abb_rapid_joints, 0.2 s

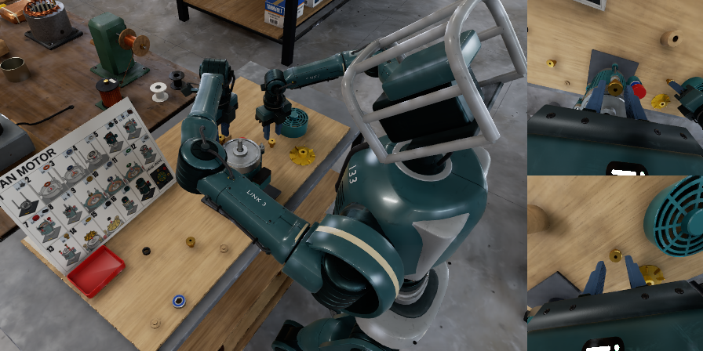R joints 85 46 -103 86 -92 74 -119, 512 -267 77, 0 0 -100, -34 -94 0, 35. L joints 101 2 -99 61 -77 88 -120, 530 -29 234, 1 0 -100, 3 -100 0, 33. Torso joints 417. Base. Camera -4 547 979, 36 -54 -76, -81 -58 3
T_ROB_R: MoveAbsJ [85.4,45.8,-102.8,85.7,-92.4,73.7,-119.3], vmax, fine, tool0;
T_ROB_R: g_MoveTo 35.4;
T_ROB_L: MoveAbsJ [100.9,1.5,-98.7,61.1,-76.7,87.7,-119.5], vmax, fine, tool0;
T_ROB_L: g_MoveTo 33.3;
Set_torso [417.0];
Set_base [0.0,0.0,0.0];

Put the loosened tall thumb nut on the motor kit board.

T_ROB_L: MoveAbsJ [100.8,1.3,-98.7,60.9,-76.7,87.7,-119.3], vmax, fine, tool0;
Set_base [-0.1,0.1,0.0];
